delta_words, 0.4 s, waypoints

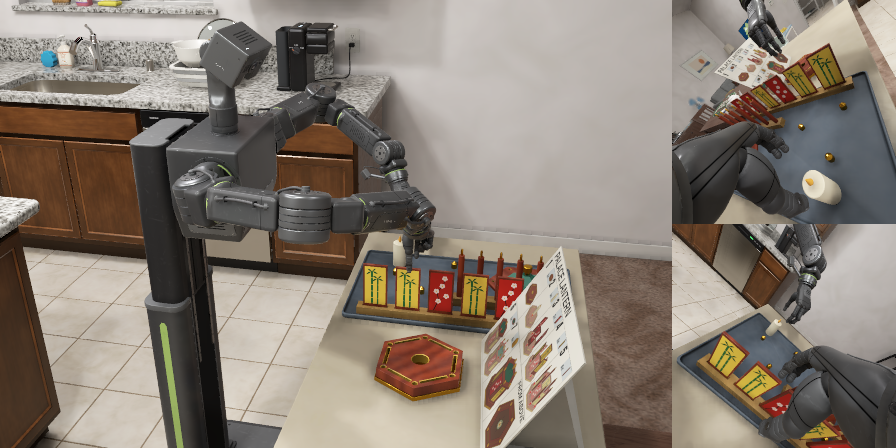R 159 790 1459, -1 100 0, 23 0 97, 54, tips 13 5 104, 20 69 106, 5 73 105, -8 34 56, -18 33 50. L 165 849 1775, 0 100 -1, -45 1 89, 54, tips 13 -6 105, 20 -73 106, 5 -73 105, -8 -34 56, -18 -33 50. Base. Camera 979, -1 43 90, 100 2 0

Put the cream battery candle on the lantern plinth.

R right 72 down 23 away 34 tipright 1 close 26t500515500i500489500m500488500r500500501l500500500 L left 7 down 15 away 3 tipaway 0 open 1t500500500i500500500m500499500r500500500l500500500 B500500500
